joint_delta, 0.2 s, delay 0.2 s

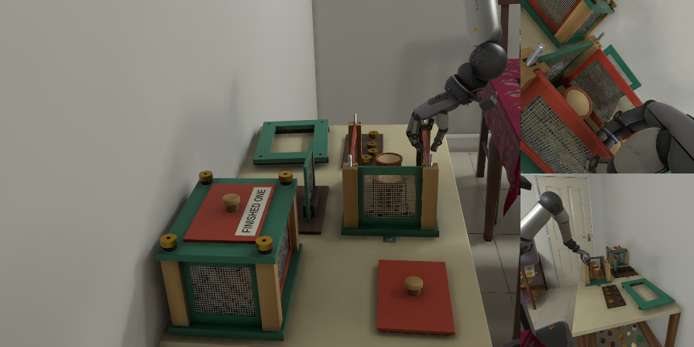R joints 137 22 39 131 -115 -60 126, 440 -62 138, 5 -3 -100, 96 -27 6, 14, tips 12 26 105, 20 53 105, 6 52 105, -8 34 52. Torso joints 737. Base. Camera 826 1042 661, -3 -90 -44, -99 8 -9

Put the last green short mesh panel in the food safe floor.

R528511508499535503467504t500498500i500502500m500502500r500499503 B500500500
